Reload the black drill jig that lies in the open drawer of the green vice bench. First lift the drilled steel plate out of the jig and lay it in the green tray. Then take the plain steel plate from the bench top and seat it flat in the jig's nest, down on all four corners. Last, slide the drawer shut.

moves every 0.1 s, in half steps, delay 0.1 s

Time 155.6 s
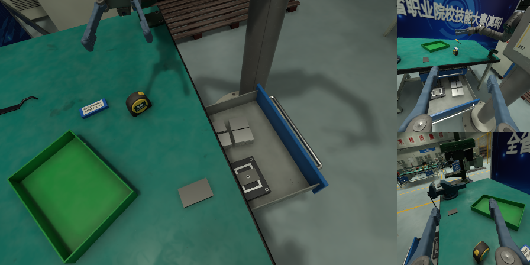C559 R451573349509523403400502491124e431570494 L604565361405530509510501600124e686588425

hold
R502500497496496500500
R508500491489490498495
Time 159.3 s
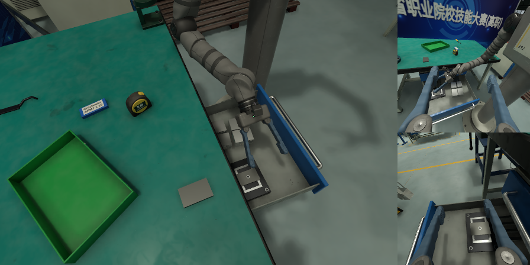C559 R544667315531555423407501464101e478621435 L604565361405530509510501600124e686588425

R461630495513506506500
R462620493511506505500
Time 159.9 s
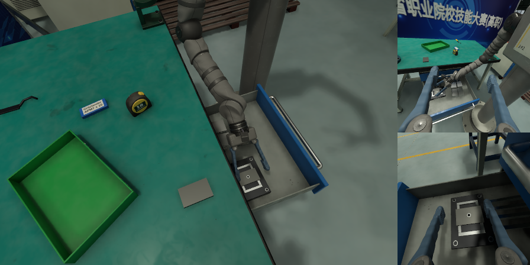C559 R536696314525563427405500468101e483622430 L604565361405530509510501600124e686588425

hold
hold
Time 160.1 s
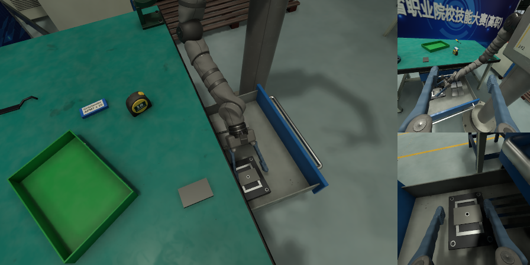C559 R535697314525564427405500468101e484621429 L604565361405530509510501600124e686588425

hold
R493512496
R489522491
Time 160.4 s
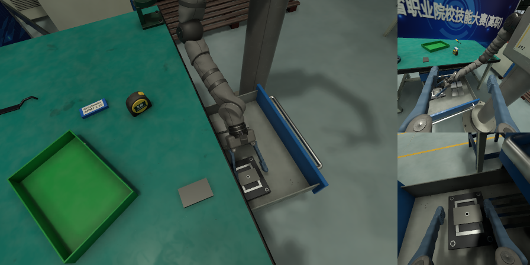C559 R535698314525564427405500468101e484621429 L604565361405530509510501600124e686588425

R489530491
R494528494
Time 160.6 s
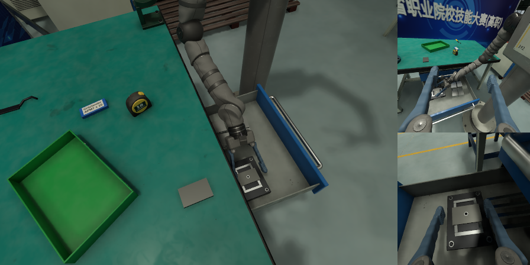C559 R534699313525564427405500468101e484621428 L604565361405530509510501600124e686588425

R498520499
hold
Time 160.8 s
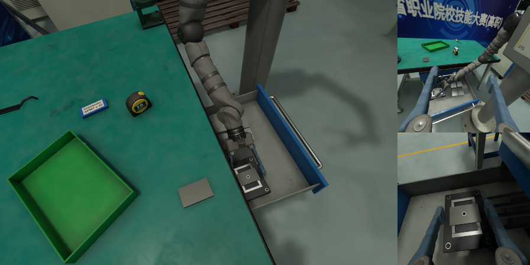C559 R533702312525564427405500468101e485621426 L604565361405530509510501600124e686588425

hold
R500500500500500500460
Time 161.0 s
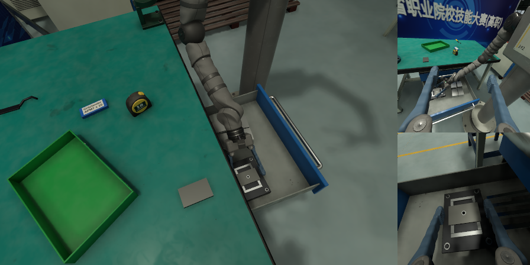C559 R533703312525564427405500468101e485621426 L604565361405530509510501600124e686588425

R500500500500500500460
R500500500500500500460
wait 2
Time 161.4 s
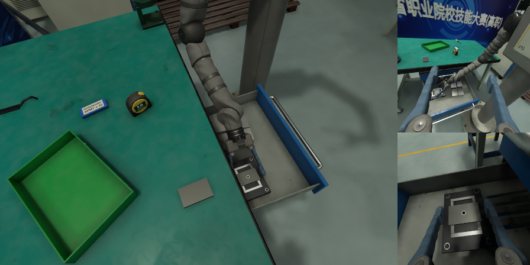C559 R533703312525564427405500468101e486621426 L604565361405530509510501600124e686588425

R500500500500500500460
R500500500500500500490
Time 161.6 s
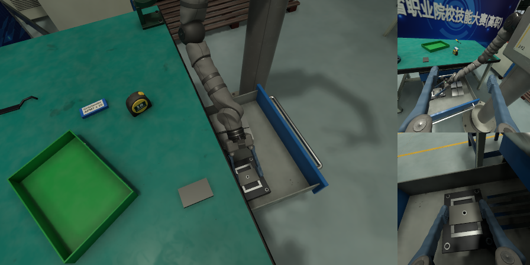C559 R534703312525564427405500468079e486621426 L604565361405530509510501600124e686588425

R500500500500500500490
R500500500500500500490
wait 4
R500474500
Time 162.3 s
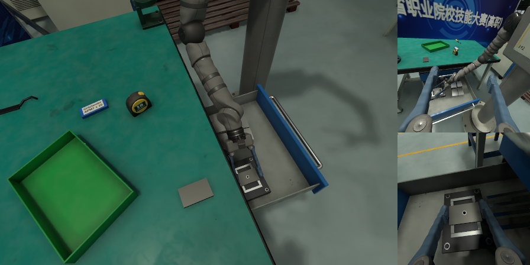C559 R533703312525564427405500468078e486621426 L604565361405530509510501600124e686588425

R500444500502502501500
R499406497500508504500e485506535
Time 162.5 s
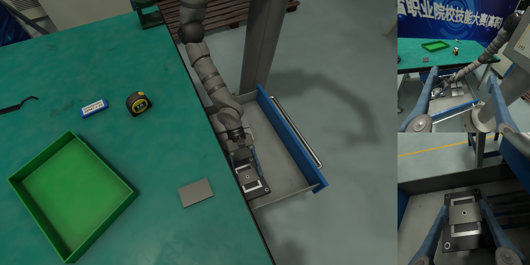C559 R533701312524564427405500468078e485621426 L604565361405530509510501600124e686588425

R500382500497516508500
R496366500495522508500
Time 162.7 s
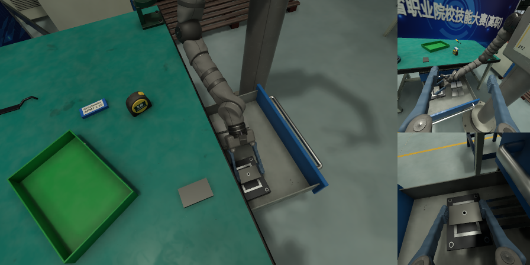C559 R533693312522565427405499470078e483621428 L604565361405530509510501600124e686588425

R493360500494524510500
R489358498496526510500e550514533
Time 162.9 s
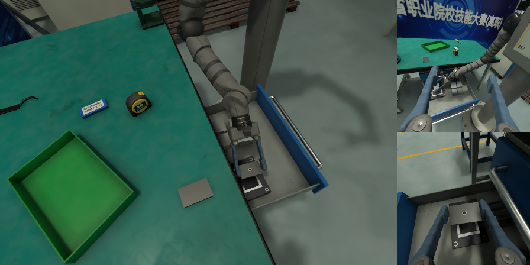C559 R533681313515565425403496476078e484623433 L604565361405530509510501600124e686588425

R487360499496526510500e562514525
R479360496496528510500
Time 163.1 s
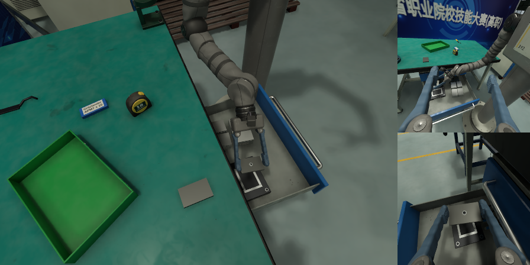C559 R532669313508564424402493484078e487624436 L604565361405530509510500600124e686588425

R469362497498530511500
R455366493498532511500
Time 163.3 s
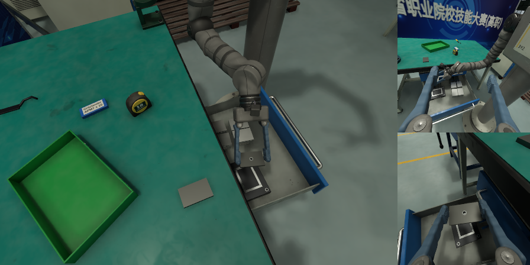C559 R531657313500564423401490491078e493625438 L604565361405530509510500600124e686588425

R441372489498532511500e573500477
R425384484499532509500
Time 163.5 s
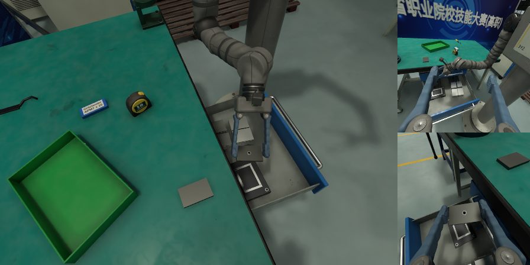C559 R527646312491563423401487501078e499625437 L604565361405530509510501600124e686588425

R411394480500530507500
R398408474501528506500
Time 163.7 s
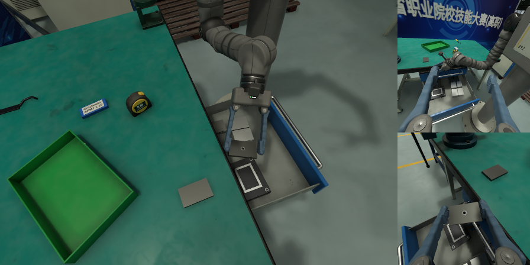C559 R521636311483563424402485509079e504625435 L604565361405530509510501600124e686588425

R384422470500524504500
R381436468501522503500
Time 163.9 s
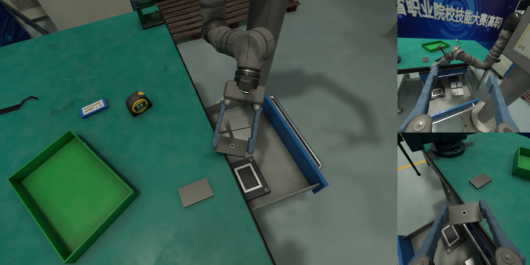C559 R511628309476563426403483518078e507624430 L604565361405530509510501600124e686588425

R376446468499520502500e480486450
R373456466500516500500e470486450
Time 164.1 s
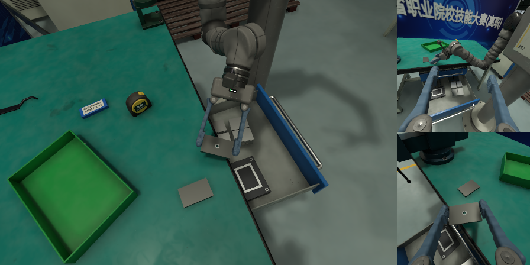C559 R501623306471563428404482524078e506623426 L604565361405530509510501600124e686588425

R371464465500514500500e459484453
R370472464498512499500e448482456
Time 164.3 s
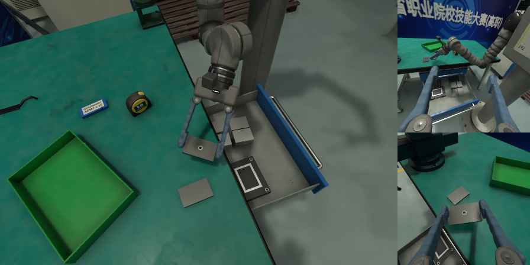C559 R489619303467563430406483528078e504622421 L604565361405530509510501600124e686588425

R368476462498512499500e441480459
R368482462497510498500e434478462
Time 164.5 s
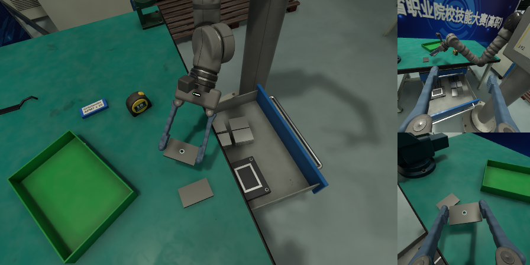C559 R478617300465563431407483532078e499620417 L604565361405530509510501600124e686588425

R368486462498508496500e431474464
R369490461498508496500e427472466
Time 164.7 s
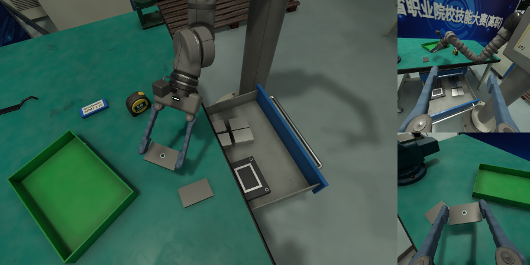C559 R466616297464563431408484534078e494618414 L604565361405530509510501600124e686588425

R369494461498506496500e426468468
R369498461498504496500e424466471
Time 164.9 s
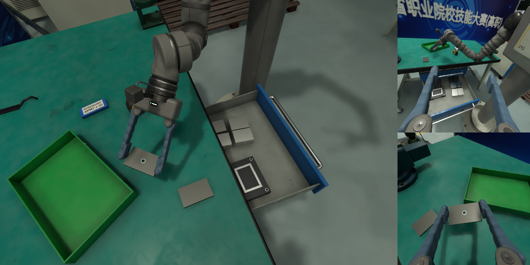C559 R455615293463563432408485537078e488616411 L604565361405530509510501600124e686588425

R369502461497502493500e422462475
R369506461496502491500e420458476
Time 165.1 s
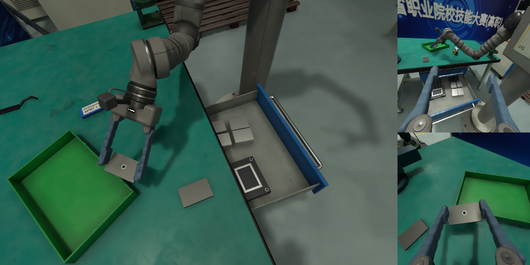C559 R443615290463563432408487538078e481613408 L604565361405530509510501600124e686588425

R373514461496500491500e422456477
R384522463495496490500e420452485
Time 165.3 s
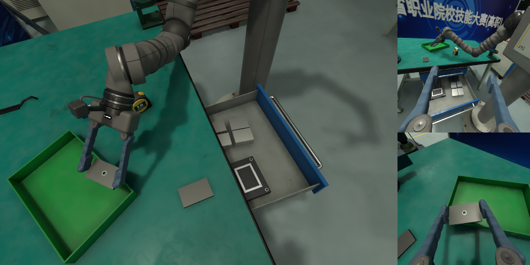C559 R432616286465564432408490538078e474609406 L604565361405530509510501600124e686588425

R398528467496494488500e409448498
R428528476496492488500e412452509
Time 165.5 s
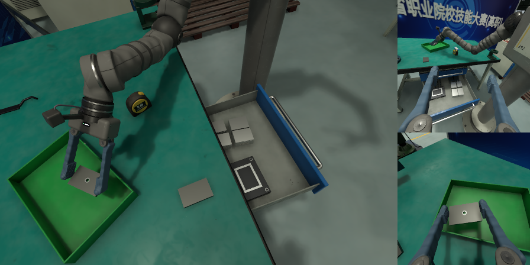C559 R422618283467564431407493537078e467605404 L604565361405530509510501600124e686588425

R455528486496492488500e427460516
R480520495e456478515
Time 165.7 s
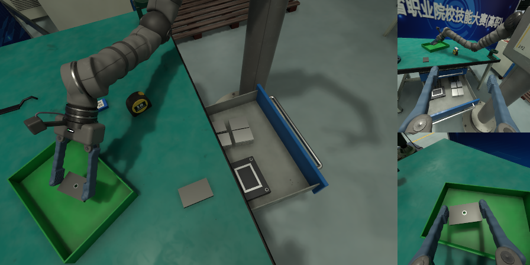C559 R415620281471564429406497535078e459601404 L604565361405530509510501600124e686588425

hold
hold
